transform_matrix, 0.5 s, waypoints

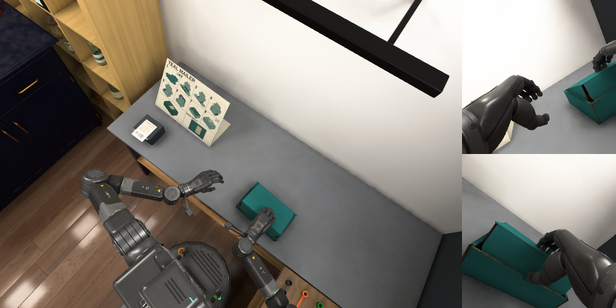R 469 -12 110, 49 5 -87, 86 10 49, 59, tips 15 9 124, 21 84 125, 4 84 125, -12 81 122, -28 81 109. L 400 232 164, 60 -28 -75, -77 7 -63, 42, tips 15 -18 125, 21 -75 126, 4 -75 125, -12 -76 122, -28 -78 109. Base. Camera 125 -14 1374, 33 24 -91, 73 -68 8
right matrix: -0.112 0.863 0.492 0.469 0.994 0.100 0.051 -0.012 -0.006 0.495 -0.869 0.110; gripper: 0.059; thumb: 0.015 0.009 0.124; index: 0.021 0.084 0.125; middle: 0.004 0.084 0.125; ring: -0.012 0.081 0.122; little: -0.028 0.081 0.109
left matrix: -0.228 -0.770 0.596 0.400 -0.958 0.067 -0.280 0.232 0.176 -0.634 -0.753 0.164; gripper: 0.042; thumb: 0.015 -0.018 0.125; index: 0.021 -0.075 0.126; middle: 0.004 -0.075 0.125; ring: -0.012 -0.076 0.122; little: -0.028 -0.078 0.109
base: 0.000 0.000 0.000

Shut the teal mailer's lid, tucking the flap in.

right matrix: -0.100 0.956 0.275 0.442 0.995 0.097 0.024 -0.021 -0.004 0.276 -0.961 0.092; gripper: 0.062; thumb: 0.015 0.008 0.124; middle: 0.004 0.085 0.126; ring: -0.012 0.082 0.122; little: -0.028 0.082 0.109
left thumb: 0.015 -0.018 0.124; ring: -0.012 -0.075 0.122; little: -0.028 -0.077 0.109
